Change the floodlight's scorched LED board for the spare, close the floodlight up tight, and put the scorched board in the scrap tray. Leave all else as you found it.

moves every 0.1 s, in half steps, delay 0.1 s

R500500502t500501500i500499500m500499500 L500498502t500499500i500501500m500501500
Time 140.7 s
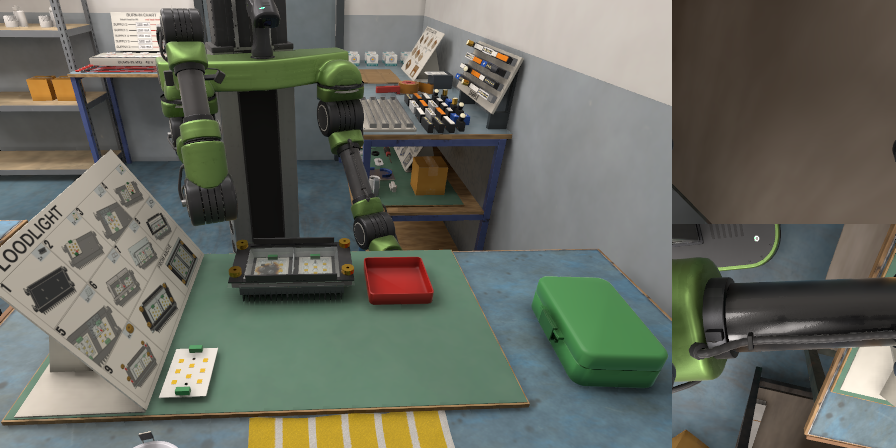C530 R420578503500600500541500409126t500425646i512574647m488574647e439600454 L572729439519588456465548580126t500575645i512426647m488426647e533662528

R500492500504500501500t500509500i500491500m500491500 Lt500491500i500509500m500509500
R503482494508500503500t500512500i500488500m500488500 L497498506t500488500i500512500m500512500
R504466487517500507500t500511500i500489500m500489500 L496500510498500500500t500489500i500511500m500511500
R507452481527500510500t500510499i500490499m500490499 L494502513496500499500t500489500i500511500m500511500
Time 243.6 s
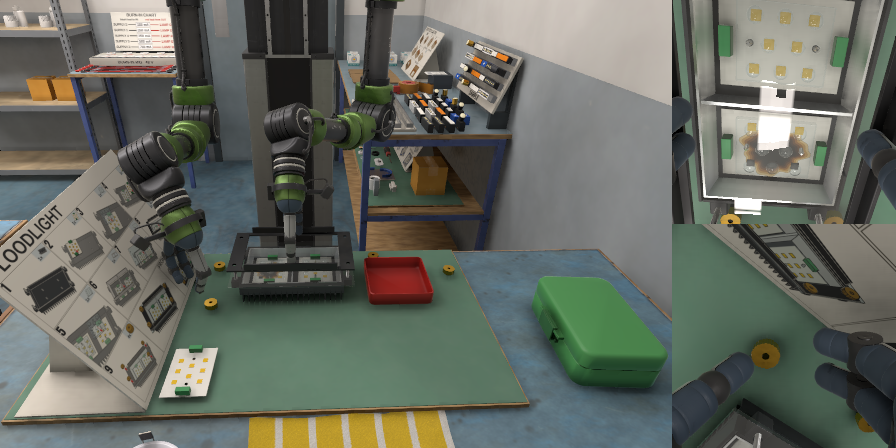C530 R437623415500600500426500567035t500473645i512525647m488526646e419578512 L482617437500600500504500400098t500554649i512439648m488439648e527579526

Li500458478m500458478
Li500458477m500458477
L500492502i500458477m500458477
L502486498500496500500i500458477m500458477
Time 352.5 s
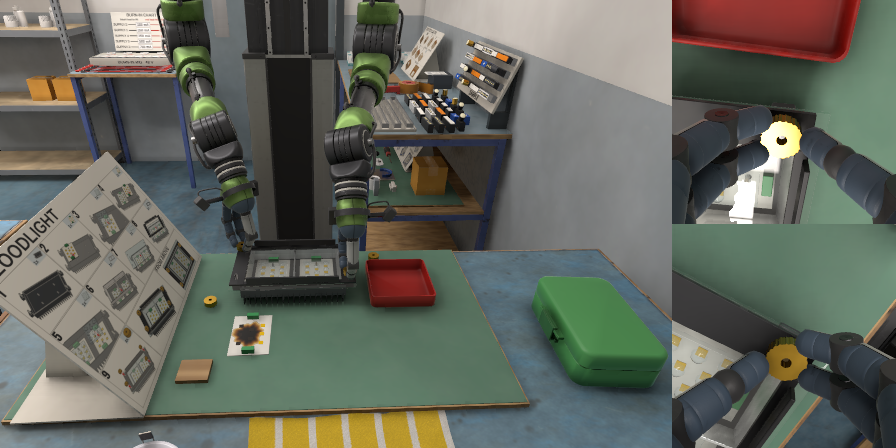C530 R455623447500600500438500579016t500482645i512516646m488515646e413533535 L512623425500600501508501400017t500518645i512484646m488484647e527534521

R499480504500438500500t500497500i500503500m500503500 L502480502500438500500t500503500
R500486502500414500500i500504500m500504500 L500488502500414500500i500496500m500496500
R502490500500392500500i500503500 L500492500500392500500i500497500m500497500
R502496500500376498500t500498500 L500496498500376500500t500501500i500497500m500497500
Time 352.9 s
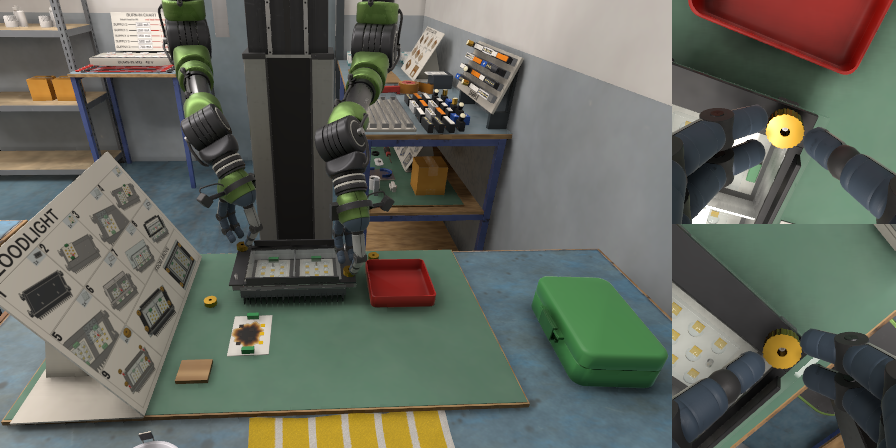C530 R454619448499600500417499556022t500479645i512519647m488519646e415533534 L512620426500600501538501408022t500521645i512482646m488481647e526534520

R502498500500364498500m500502500 L500496500498366498500t500501500
R500498500500360498500i500501500 L500498500498360498500
R500498502500358498500 L500498502500358498500
R497498504502358500500 L499498504502358500500
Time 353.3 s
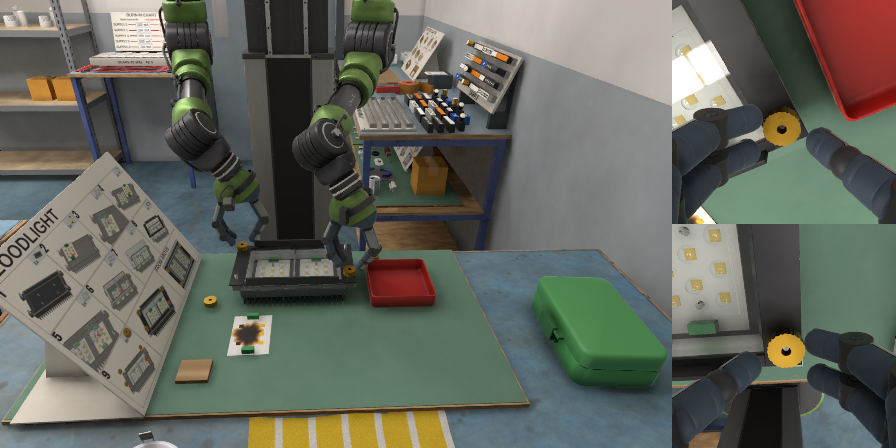C530 R455619448500600499402500480026t500478645i512521646m488521646e418534524 L512619426499600500592501462026t500522645i512479646m488479647e522532509

R499498504502358500500 L501496504502358500500
R500498502502358502500 L501498504502358500500
R500498502502358502500 L501498504502358500500
R497498504502358502500 L499498504502358500500
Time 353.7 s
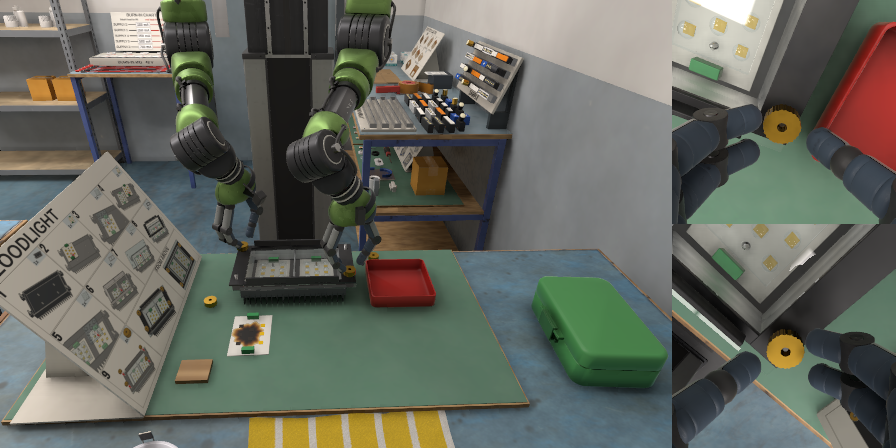C530 R455619448501600499451500413027t500478645i512521647m488522646e422533510 L512619426499600499589501545027t500522645i512479646m488478647e519527494

R499498504502358500500 L499498504502358500500
R499498504502358500500 L500496502502358500500
R500498502500358500500 L500496502500358502500
R500498502500358502500 L500498502500358502500
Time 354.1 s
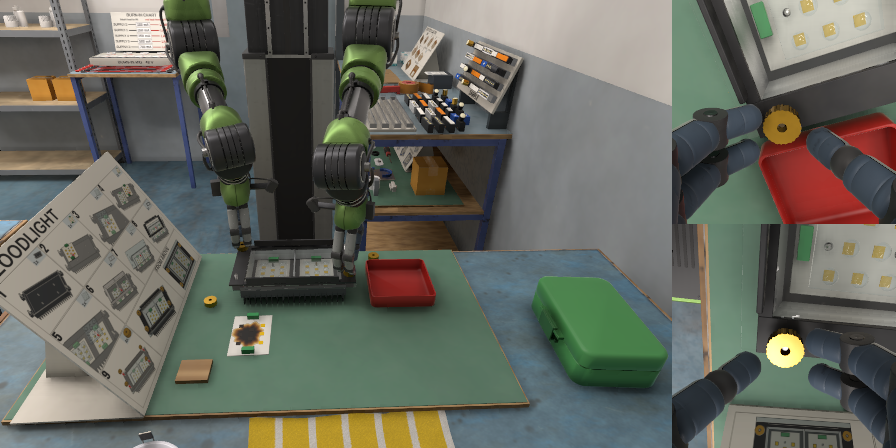C530 R454619448501600500535500406027t500478645i512521647m488522646e427532505 L512619426500600499523501597027t500522645i512479646m488478647e521523485

R500498502500358502500 L499498504500358502500
R500500502500358502500 L499498504502358500500
R498500502500358500500 L499498504502358500500
R498498502500358500500 L498498502500358502500
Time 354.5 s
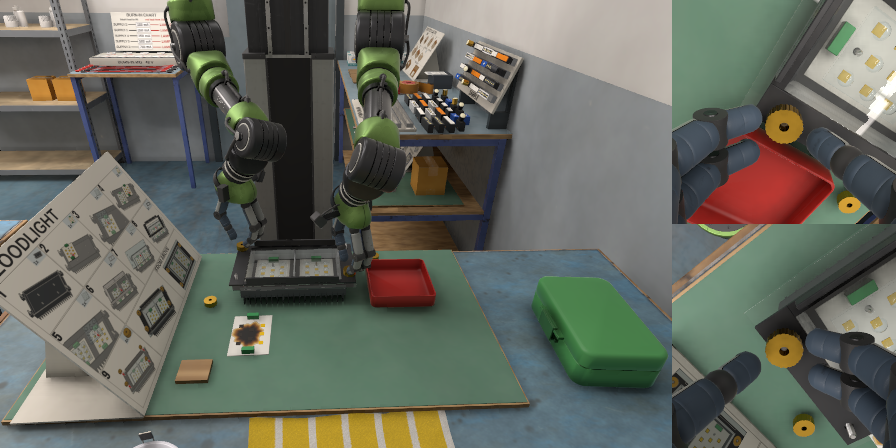C530 R454619448500600500594500466027t500478645i512521647m488522646e427533510 L512619426501600499441501581027t500522645i512479646m488478647e526526490

R498498502500358500500 L498498502498358502500
R500498502498358502500 L500498502498358500500
R500500502498358500500 L500498502500358500500
R500500502498360500500 L500500502498358500500
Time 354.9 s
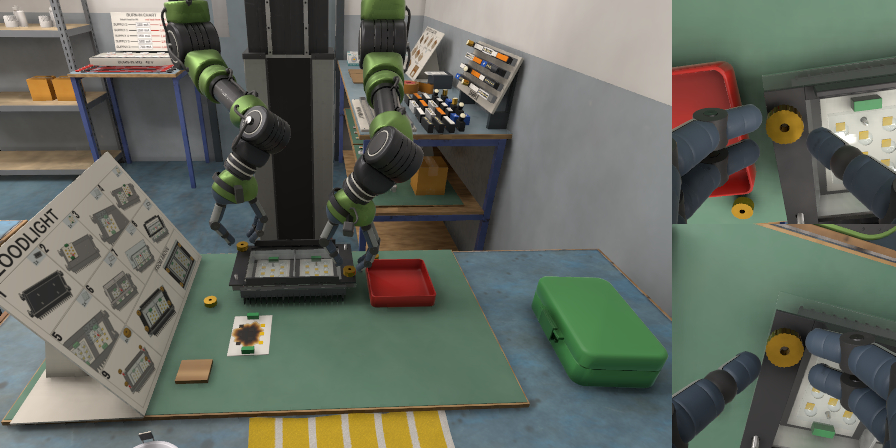C530 R454619447500600501587499550027t500478645i512521647m488522646e420534521 L512619426501600500400501507027t500522645i512479646m488478647e528531505

R500500502498366500500 L500500502498366500500
R500502502498378498500 L500502500496378499500
R500504502498390498500 L500502500496390499500
R500510500498418498500 L498510500496418499500
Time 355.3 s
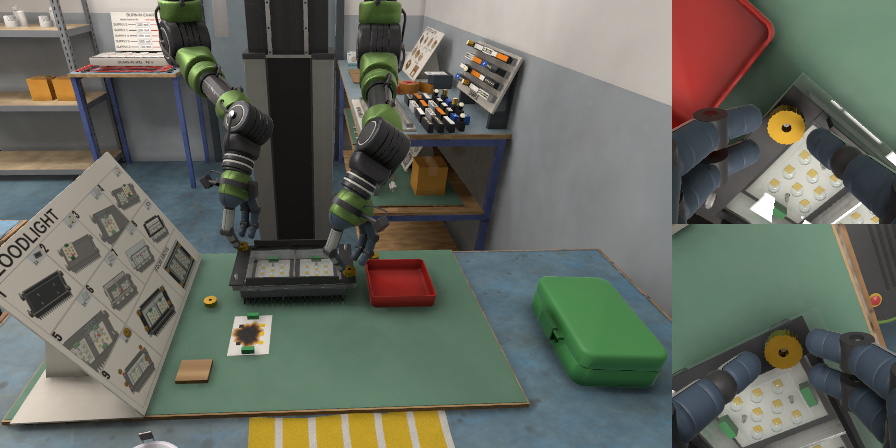C530 R455619448499600501522499597027t500478645i512521647m488522646e413533531 L512619426501600502427502432027t500522645i512479646m488478647e528533518

R500520500498454500500 L498520500498454502500
R500522500 L498522502
L500516502
hold
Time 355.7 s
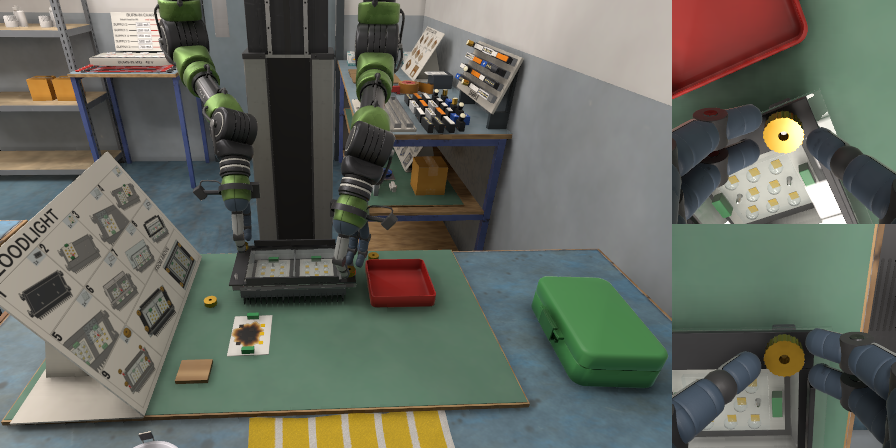C530 R455622447499600500486500599027t500478645i512521647m488522646e412533534 L511622426500600501456500410027t500522645i512479646m488478647e528534521

hold
hold
Rt500504500i500495500m500496500 Lt500496500i500505500m500505500
hold
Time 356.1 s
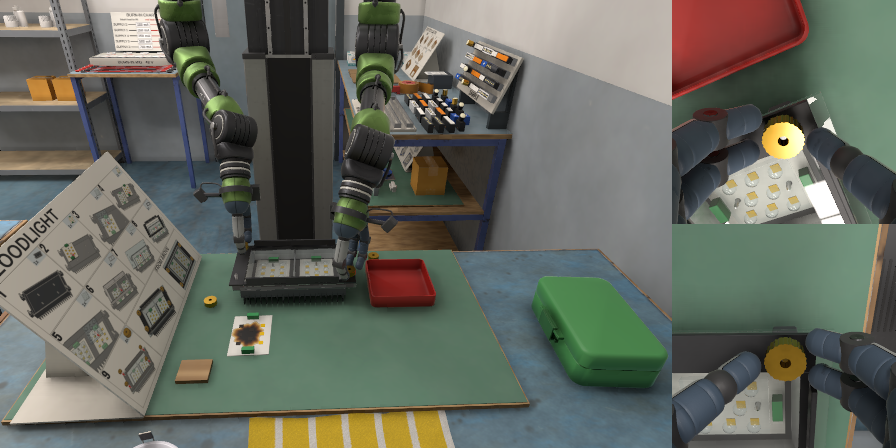C530 R455623447499600500486500599027t500478645i512521647m488522646e412533533 L512623426500600500456500410027t500522645i512479646m488478647e528534521

Rt500504500i500495500 Lt500496500m500505500
Rt500499500i500496500m500496500 Lt500499500i500500499m500501500
Rt500499500i500499500m500499500 Lt500496498i500502499m500503499
Rt500506498i500496498m500497499 Lt500491496i500506498m500506497
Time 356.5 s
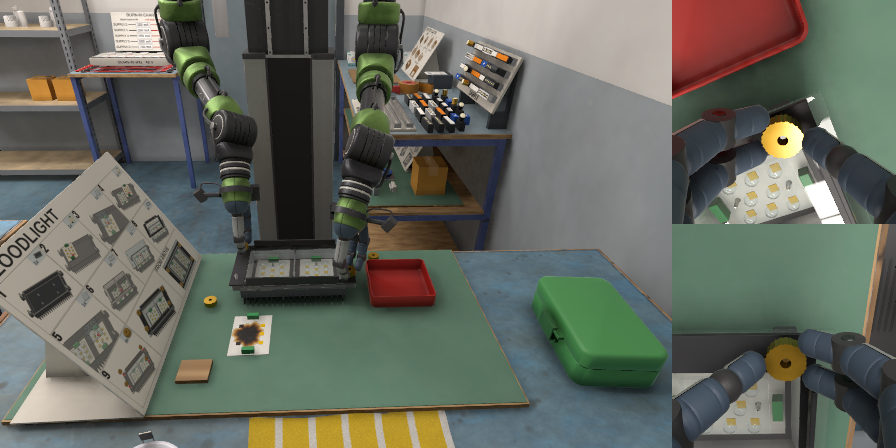C530 R455623447500600500486500599020t500480645i512516647m488517646e412533533 L511623426500600500456500410020t500519646i512483646m488483647e528534521

Rt500511496i500492497m500494498 Lt500489496i500507498m500507497
Rt500507498i500495498m500497499 Lt500489496i500507498m500507497
R500498502500508500500t500507498m500497499 L500498502500508498500t500488496i500507498m500508498
R499498504500536500500t500508498i500494498m500495499 L501498504500536498500t500487495i500508497m500509497
R500498502500568500500t500510497i500493498m500494498 L499498504500568500500t500486495i500509497
